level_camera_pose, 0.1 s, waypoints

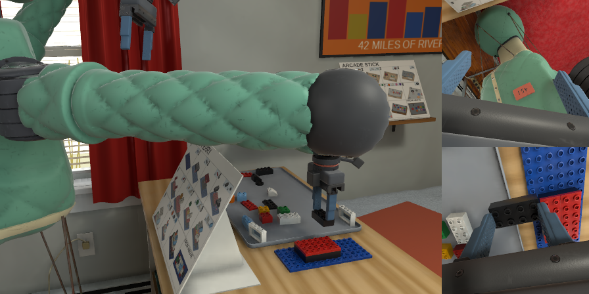R 265 448 974, 0 100 0, 28 0 -96, 56. L -205 25 992, -9 97 -24, -21 -26 -94, 110. Base. Camera 1336, 0 27 96, 100 2 0
R566612493500600500528500404056 L449506498491597476479474406110 B500500500

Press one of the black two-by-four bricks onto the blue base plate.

R572614481500600500531500405047 L449506498492597476479475406110 B500499500
